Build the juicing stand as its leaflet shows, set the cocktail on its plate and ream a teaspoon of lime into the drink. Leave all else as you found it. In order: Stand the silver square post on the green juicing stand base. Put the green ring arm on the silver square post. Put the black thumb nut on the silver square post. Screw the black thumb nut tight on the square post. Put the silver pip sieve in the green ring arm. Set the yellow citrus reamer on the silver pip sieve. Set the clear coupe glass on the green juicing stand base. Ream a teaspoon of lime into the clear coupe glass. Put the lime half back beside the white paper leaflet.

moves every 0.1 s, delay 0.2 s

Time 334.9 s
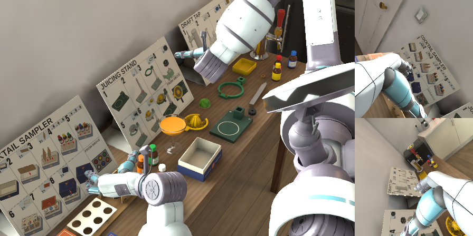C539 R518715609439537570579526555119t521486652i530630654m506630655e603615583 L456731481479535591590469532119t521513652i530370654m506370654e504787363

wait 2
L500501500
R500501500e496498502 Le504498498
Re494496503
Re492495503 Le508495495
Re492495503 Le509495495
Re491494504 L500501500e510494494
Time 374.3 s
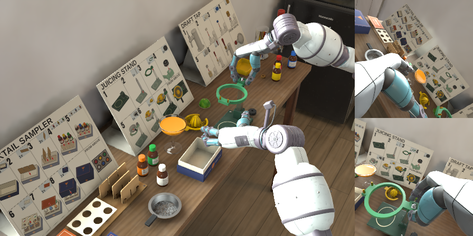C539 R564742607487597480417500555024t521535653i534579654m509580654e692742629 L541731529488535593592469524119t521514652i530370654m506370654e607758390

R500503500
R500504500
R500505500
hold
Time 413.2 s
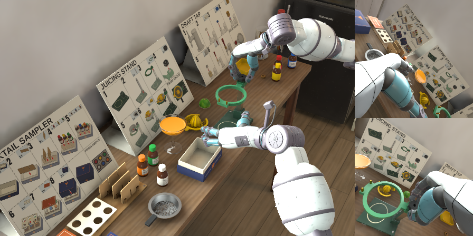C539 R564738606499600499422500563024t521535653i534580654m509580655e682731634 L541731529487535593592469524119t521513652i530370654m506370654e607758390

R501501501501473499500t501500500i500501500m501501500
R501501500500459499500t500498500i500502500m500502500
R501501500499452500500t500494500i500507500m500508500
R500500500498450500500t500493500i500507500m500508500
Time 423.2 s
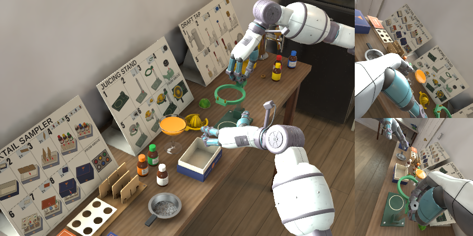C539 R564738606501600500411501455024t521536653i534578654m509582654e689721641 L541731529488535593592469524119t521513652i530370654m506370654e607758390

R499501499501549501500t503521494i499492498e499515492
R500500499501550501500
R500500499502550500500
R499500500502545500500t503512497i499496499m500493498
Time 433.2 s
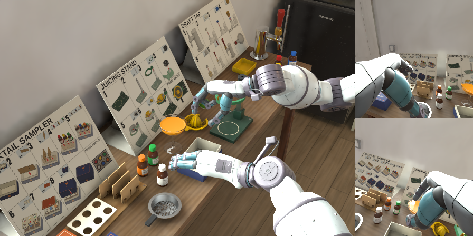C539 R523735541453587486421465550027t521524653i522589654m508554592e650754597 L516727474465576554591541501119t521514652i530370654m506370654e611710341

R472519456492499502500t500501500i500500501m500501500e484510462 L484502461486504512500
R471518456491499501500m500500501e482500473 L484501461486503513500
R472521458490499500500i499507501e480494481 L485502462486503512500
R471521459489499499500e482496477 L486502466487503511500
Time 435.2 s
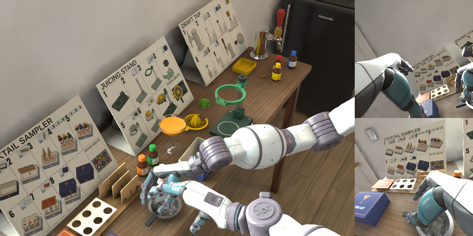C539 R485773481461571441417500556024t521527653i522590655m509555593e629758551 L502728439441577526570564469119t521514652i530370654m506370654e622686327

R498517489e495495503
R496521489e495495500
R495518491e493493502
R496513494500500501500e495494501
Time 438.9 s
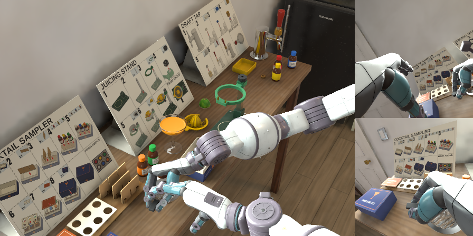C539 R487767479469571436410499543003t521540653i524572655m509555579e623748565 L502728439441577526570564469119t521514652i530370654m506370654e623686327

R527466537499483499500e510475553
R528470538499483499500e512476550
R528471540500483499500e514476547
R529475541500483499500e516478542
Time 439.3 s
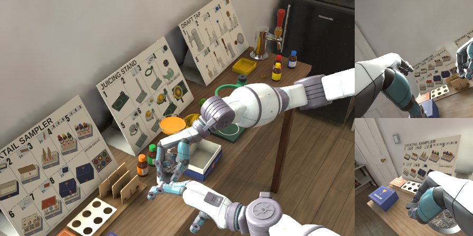C539 R498752492485571432402499521003t521541653i524572655m509555579e626739587 L502728439441577526570564469119t521514652i530370654m506370654e622686327

R530476541499483499500t504522492i504478491m500501499e518481538
R531477541499483499500
R532481541500483499500
R531481542500483499500
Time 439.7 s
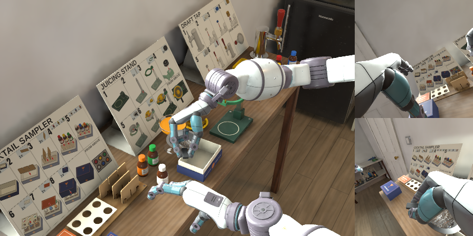C539 R512740511502572430400499496003t521541653i524572655m509556579e635729609 L502728439441577526570564469119t521514652i530370654m506370654e622686327

R531482542500483499500
R531484543500483499500
R532486543500483499500t505523493i504477491
R532488543500484499500e515489518
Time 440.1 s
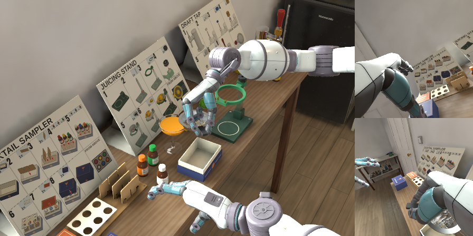C539 R526733529518572433404499473003t521540652i524572655m509556578e643725619 L502728439441577526570564469119t521514652i530370654m506370654e622686327

R533490543500484499500e514489517
R533490543500483499500e512489515
R533493543500483498500
R532495544500483498500 L500500500
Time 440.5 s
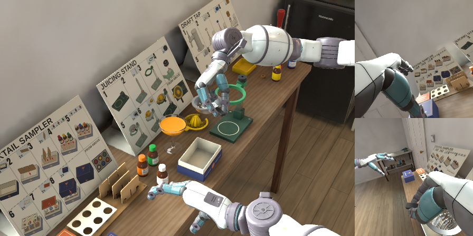C539 R538728544530573438411499455003t522540653i524572655m509556578e648722624 L502728439441577526570564469119t521514652i530370654m506370654e622686327

R532499543500483499500t504522493i504478492
R532503542500484499500
R530509539500485499500
R526515534500486499500t503521493i503479492e507496506
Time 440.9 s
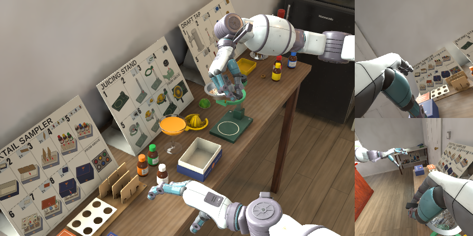C539 R555727565545573449425499433003t522540653i524572655m509556578e655718631 L502728439441577526570564469119t521514652i530370654m506370654e622686327

R517520522501488499500t504520493i503480492
R509520513501491499500i503481493
R503513505t503519494
R501505501500498499500
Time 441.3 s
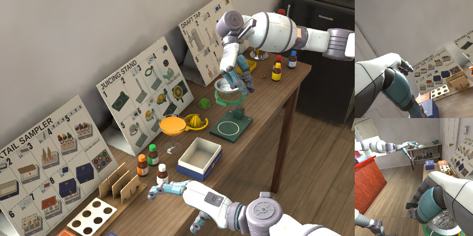C539 R564733577554573457438500421004t522540653i525572655m509556578e658718632 L502728439441577526570564469119t521514652i530370654m506370654e622686327

hold
hold
hold
hold
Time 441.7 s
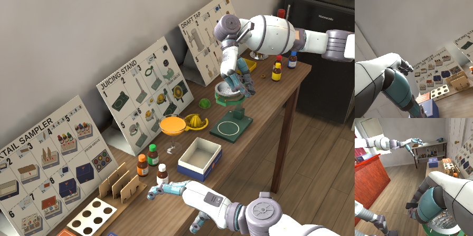C539 R565735578556572459441500420004t522540653i525572655m509556578e657719631 L502728439441577526570564469119t521514652i530370654m506370654e622686327

R500501501502501501500
R501502502504503503500
R502502502504505504500
R503503502504506504500
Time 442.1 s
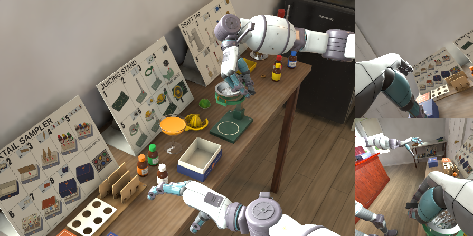C539 R565736578554574460439501421004t522540653i525572655m509556578e659718632 L501728439441577526570564469119t521514652i530370654m506370654e622686327

R502503501504504503500
R500504501502502502500t504520494
R499506500
R499507500
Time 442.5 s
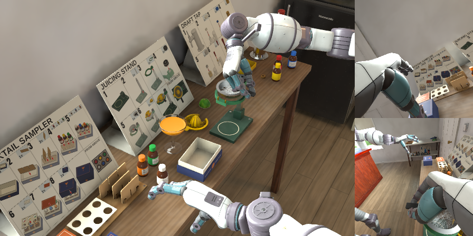C539 R566737579548578461435503424004t522540653i525572655m509556578e663718634 L502728439441577526570564469119t521514652i530370654m506370654e622686327

R500506500
R501505500
R501505500
R500505500
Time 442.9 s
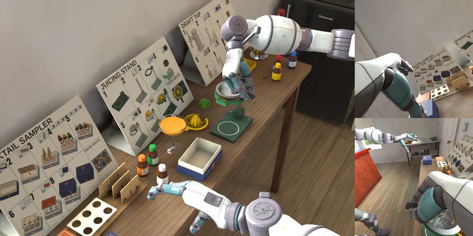C539 R565740579548578460434502425004t522540653i525572655m509556578e663719634 L502728439441577526570564469119t521514652i530370654m506370654e622686327

R499505500
R499504500
R500503500
R500502500
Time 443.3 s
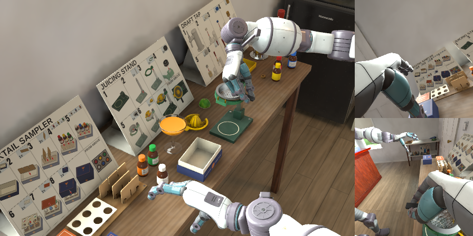C539 R565742579548578460434502425004t522540653i525572655m509556578e664720634 L502728439441577526570564469119t521514652i530370654m506370654e622686327

R501502501
hold
R500500500
hold
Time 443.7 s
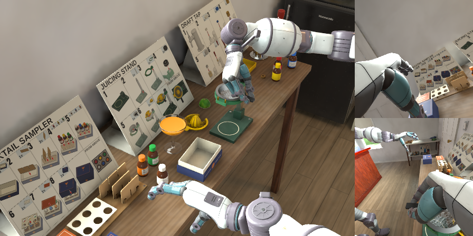C539 R566743579548578461434502425004t522540653i525572655m509556578e664720634 L502728439441577526570564469119t521514652i530370654m506370654e622686327

hold
Rt502510498i501490497
Rt499500500i500499500
Rt500499500i500501500
hold
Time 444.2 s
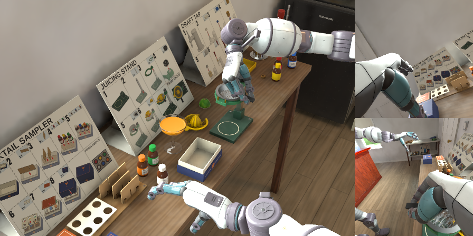C539 R565743579548578461434502425004t522540653i525573655m509556578e664720634 L502728439441577526570564469119t521514652i530370654m506370654e622686327

Rt501500500i500501500
Rt501499500
Rt501495499i500505499m500500501
Rt500492500i498509499m500499506
Rt499495500i498508499m500500507
Rt499499500i498504500m500500507
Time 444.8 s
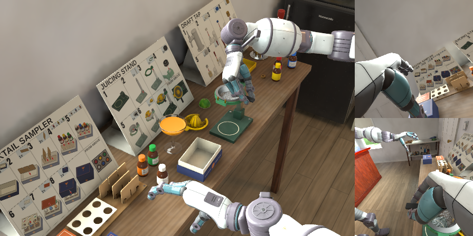C539 R565743579548578461434502425009t522537653i525576655m509556579e664720634 L502728439441577526570564469119t521514652i530370654m506370654e622686327

Rm500500505
Rt500502500
Rm500500503
Rm500500503
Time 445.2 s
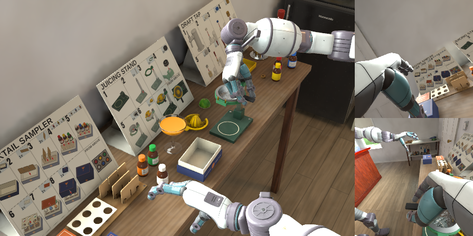C539 R565743579548578461434502425016t522533653i523583655m509555588e664720634 L502728439441577526570564469119t521514652i530370654m506370654e622686327

hold
R499496501t500496500i500504500m500500502
R497489503t500492500i499507500m500500502
R493477507500504500500t500492500i499507500m500499502
R488467511499510500500
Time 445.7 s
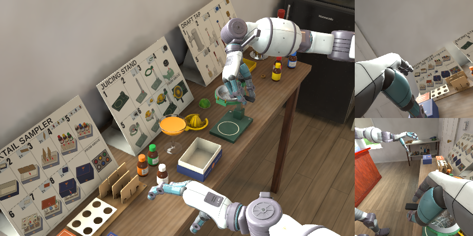C539 R565742579548578461434502425018t522532653i523585655m509555591e664720634 L502728439441577526570564469119t521514652i530370654m506370654e622686327

R482463518498515500500e502483509
R475467525498517500500
R468476531498518500500
R463489534498518500500
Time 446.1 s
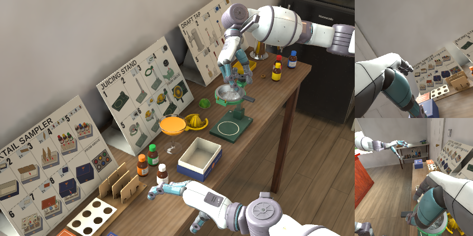C539 R559728585541578452424501436026t522525653i522590655m509554593e663715636 L502728439441577526570564469119t521514652i530370654m506370654e622686327

R461502534498518500500
R461513533498518500500
R465524530498518500500
R469533526499519501500e500508496
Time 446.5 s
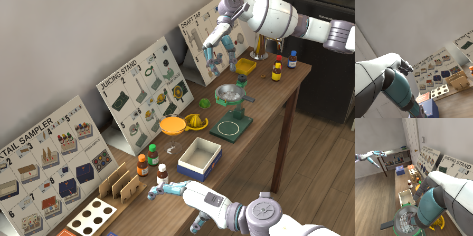C539 R540726600527575439408500460027t522525653i522591655m509554593e658712635 L502728439441577526570564469119t521514652i530370654m506370654e622686327

R473541521499519501500e505512497
R477546517499518501500
R482553511499518500500
R486554506499519500500
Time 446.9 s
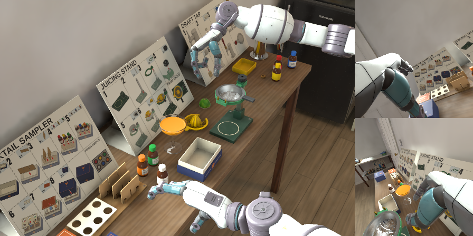C539 R529738609512573433402500482027t522525653i522591655m509554593e658714633 L502728439441577526570564469119t521514652i530370654m506370654e622686327

R491553503499519501500
R495552500499517501500
R498544498499514501500e519519498
R499533497499511500500
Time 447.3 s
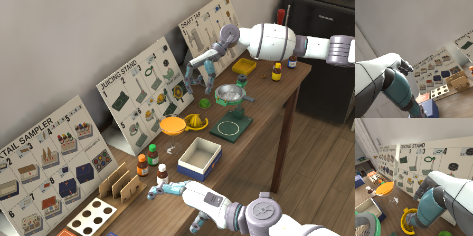C539 R523763611493571430401500510027t522525653i522591655m509554593e665727630 L502728439441577526570564469119t521514652i530370654m506370654e622686327

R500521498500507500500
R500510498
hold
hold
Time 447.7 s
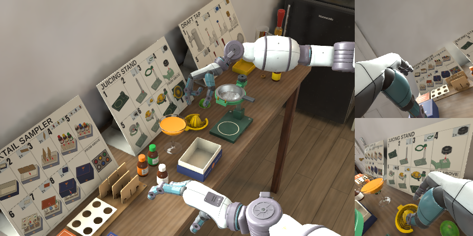C539 R522772610486571431402500520027t522525653i522591655m509554593e668730630 L502728439441577526570564469119t521514652i530370654m506370654e622686327

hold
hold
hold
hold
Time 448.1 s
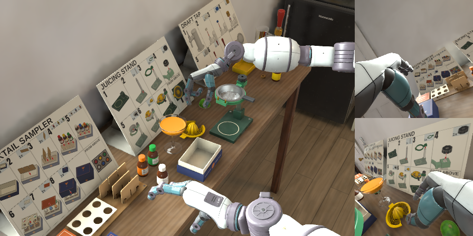C539 R522772610486571431402500521027t522525653i522591655m509554593e669730630 L502728439441577526570564469119t521514652i530370654m506370654e622686327

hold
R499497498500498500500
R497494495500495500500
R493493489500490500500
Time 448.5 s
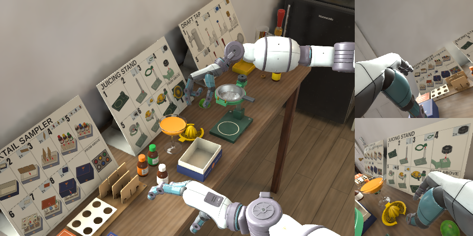C539 R522772610486571431402500520027t522525653i522591655m509554593e668730630 L502728439441577526570564469119t521514652i530370654m506370654e622686327

R489496483500486500500
R487499479500485500500
R488502479500485500500
R492504484500488500500
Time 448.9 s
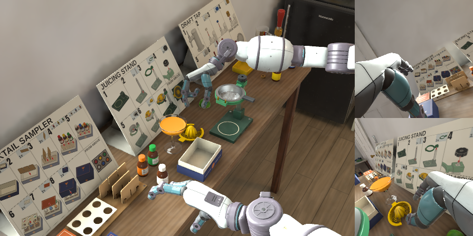C539 R519770603498571429400500502027t522525653i522591655m509554593e657730625 L502728439441577526570564469119t521514652i530370654m506370654e622686327

R496504490500492500500
R499503496
hold
hold
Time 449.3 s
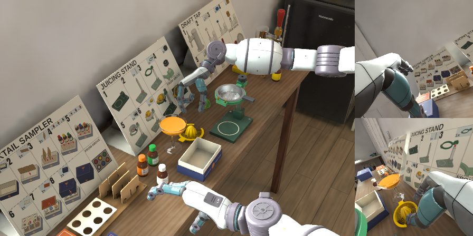C539 R517772599507571430401499490027t522525653i522591655m509554593e649729620 L502728439441577526570564469119t521514652i530370654m506370654e622686327

hold
R498504493500499499500
R496509487
R495515482500499500500
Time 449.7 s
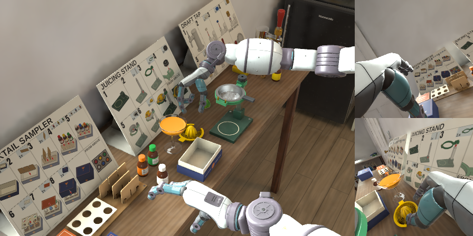C539 R517772598507571430401500490027t522525653i522591655m509554593e649729620 L502728439441577526570564469119t521514652i530370654m506370654e622686327

R496519482500499500500
R498521483
R500519487500499500500e499506494
R501517491
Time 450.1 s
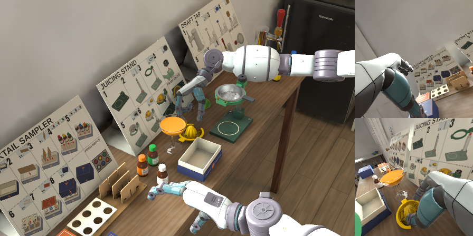C539 R515779591509570430401500488027t522525653i522591655m509554593e647732617 L502728439441577526570564469119t521514652i530370654m506370654e622686327

R501514493
R501509495
hold
hold
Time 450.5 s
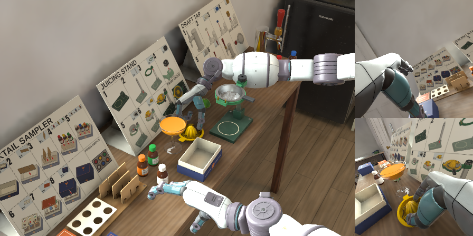C539 R516785587510570430401501487027t522525653i522591655m509554593e646734614 L502728439441577526570564469119t521514652i530370654m506370654e622686327

hold
R501501499500502500500t500503500i500498500
R502501497501503500500t500505500i501495500
Rt500509500i501491500
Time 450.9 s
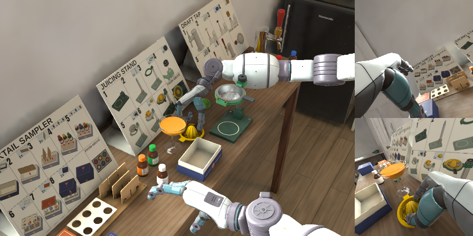C539 R516785587509571430401500487027t522525653i522591655m509554593e647735614 L502728439441577526570564469119t521514652i530370654m506370654e622686327

Rt500505500i501495500
Rt499504500i500495500
R500501500t500502499i500496499
Rt500508498i501490498m500500497
